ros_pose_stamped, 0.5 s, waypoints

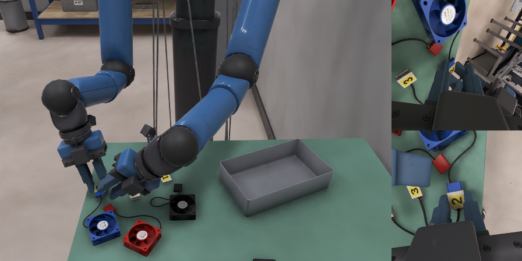R 504 -219 32, 22 26 -94, 22 -95 -21, 23. L 551 -178 64, -14 -72 -68, 7 -69 72, 23. Camera 1093 20 631, -80 -1 -60, -2 100 1
right_pose: {position: {x: 0.5042, y: -0.2188, z: 0.0322}, orientation: {x: -0.980, y: -0.098, z: -0.126, w: 0.121}}
right_gripper: {position: 0.0229}
left_pose: {position: {x: 0.5510, y: -0.1779, z: 0.0643}, orientation: {x: 0.916, y: 0.004, z: -0.079, w: 0.394}}
left_gripper: {position: 0.0227}

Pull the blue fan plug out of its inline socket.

right_pose: {position: {x: 0.5052, y: -0.2258, z: 0.0407}, orientation: {x: -0.932, y: -0.036, z: -0.113, w: 0.342}}
right_gripper: {position: 0.0000}
left_pose: {position: {x: 0.5514, y: -0.1843, z: 0.0601}, orientation: {x: 0.916, y: 0.002, z: -0.075, w: 0.394}}
